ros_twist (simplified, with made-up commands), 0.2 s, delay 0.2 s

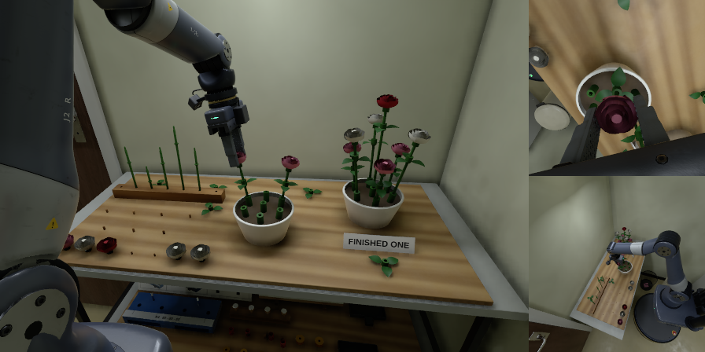R 498 -186 197, -12 -17 -98, 96 -27 -7, 39. Base. Camera -108 -255 477, 88 1 -48, -1 -100 -4

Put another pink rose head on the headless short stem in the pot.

twist: {linear: {x: -0.001, y: 0.000, z: -0.006}, angular: {x: 0.00, y: 0.00, z: 0.00}}
gripper: {position: 0.035}
cmd_vel: {linear: {x: 0.000, y: 0.000}, angular: {z: 0.00}}
